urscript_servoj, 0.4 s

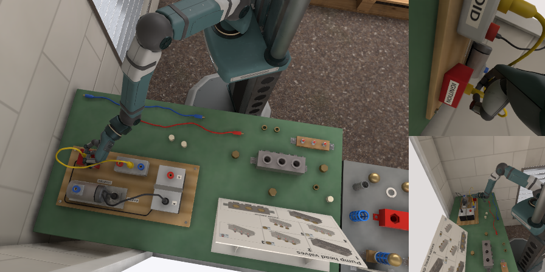R joints -28 60 97 -55 -74, 696 311 80, 93 -16 -34, 20 98 9, 0, tips 15 36 105, 19 57 108, 7 45 63. Torso joints 700. Base. Camera 342 675 1174, -8 -28 -96, -97 26 1
servoj([-0.4937, 1.0553, 1.6889, -0.9528, -1.2849])
rq_move(255)
set_thumb([0.015, 0.036, 0.105])
set_index([0.019, 0.057, 0.108])
set_middle([0.007, 0.045, 0.063])
set_torso([0.700])
set_base([0.000, 0.000, 0.0000])

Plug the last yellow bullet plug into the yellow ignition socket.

servoj([-0.4925, 1.0431, 1.7030, -0.9460, -1.2911])
set_thumb([0.020, 0.056, 0.093])
set_index([0.023, 0.035, 0.093])
set_base([0.000, 0.000, 0.0001])
